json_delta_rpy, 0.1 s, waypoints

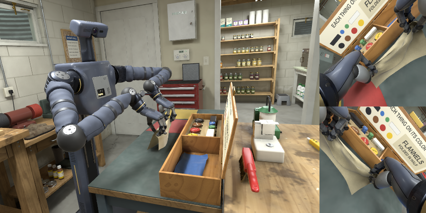R 460 -57 80, 5 1 -100, 94 35 5, 0, tips 16 43 121, 23 55 126, 4 59 124, -13 52 122, -28 87 110. L 439 125 78, 5 0 -100, -99 14 -5, 0, tips 11 -46 119, 21 -40 122, 4 -62 123, -13 -47 122, -27 -48 110. Base. Camera 854 -855 432, -41 88 -25, 91 41 -7

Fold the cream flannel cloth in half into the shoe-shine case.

{"right": {"position": {"x": 9.7, "y": -23.5, "z": 40.3}, "rotation": {"roll": 0.2, "pitch": 1.0, "yaw": 0.0}, "grip": 0.01, "thumb": {"thumb_x": 2.7, "thumb_y": 24.2, "thumb_z": -12.4}, "index": {"index_x": -4.0, "index_y": -22.0, "index_z": -10.3}, "middle": {"middle_x": 0.6, "middle_y": -6.0, "middle_z": -3.1}, "ring": {"ring_x": 0.1, "ring_y": -0.2, "ring_z": -0.2}, "little": {"little_x": 1.3, "little_y": 0.2, "little_z": -0.1}}, "left": {"position": {"x": 9.1, "y": -24.1, "z": 39.9}, "rotation": {"roll": -0.1, "pitch": 1.2, "yaw": -0.4}, "thumb": {"thumb_x": 7.5, "thumb_y": -14.1, "thumb_z": -7.2}, "index": {"index_x": -2.2, "index_y": 11.3, "index_z": -6.8}, "middle": {"middle_x": 0.2, "middle_y": 3.0, "middle_z": -1.2}, "ring": {"ring_x": 0.0, "ring_y": 0.2, "ring_z": -0.1}, "little": {"little_x": 0.1, "little_y": 0.0, "little_z": 0.0}}, "base": {"forward": 0.2, "left": 0.0, "turn_left": 0.0}}
